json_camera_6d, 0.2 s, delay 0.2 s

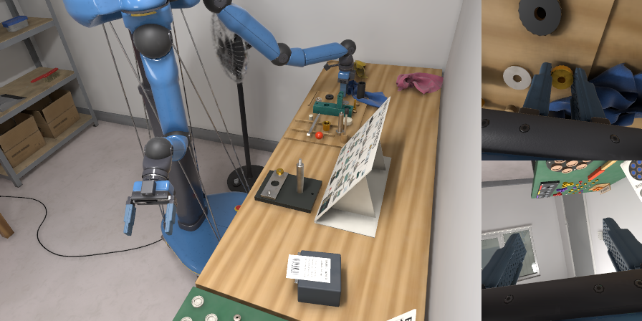R -229 171 922, -2 89 -45, 99 -4 -11, 94. L 502 -332 1812, 9 78 62, 40 -59 70, 26. Base. Camera 1717, -10 -78 -61
{"right": {"position": [-0.229, 0.171, 0.922], "rotation": [0.118, 0.447, 0.887, 0.993, -0.035, -0.114], "gripper": 0.094}, "left": {"position": [0.502, -0.332, 1.812], "rotation": [-0.910, -0.183, 0.371, 0.403, -0.595, 0.695], "gripper": 0.026}, "base": [0.000, 0.000, 0.000]}

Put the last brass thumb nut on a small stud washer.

{"right": {"position": [-0.230, 0.172, 0.922], "rotation": [0.118, 0.447, 0.887, 0.993, -0.035, -0.114], "gripper": 0.094}, "left": {"position": [0.496, -0.386, 1.770], "rotation": [-0.906, -0.153, 0.395, 0.399, -0.619, 0.676], "gripper": 0.000}, "base": [0.000, 0.000, -0.001]}
